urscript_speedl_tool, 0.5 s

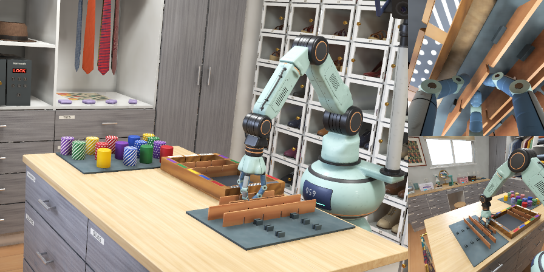R 207 561 1752, 0 100 0, 57 0 -82, 22, tips 0 -19 147, 16 10 146, -17 10 147. Base. Camera 601, 2 20 98, 100 -10 0

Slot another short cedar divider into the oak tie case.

speedl(in_tool([0.001, 0.000, 0.002, 0.00, 0.00, 0.00]), a=5)
rq_move(244)
set_thumb([0.000, 0.019, 0.000])
set_index([-0.015, -0.009, 0.002])
set_middle([0.015, -0.008, 0.002])
set_base([0.000, 0.000, 0.000])
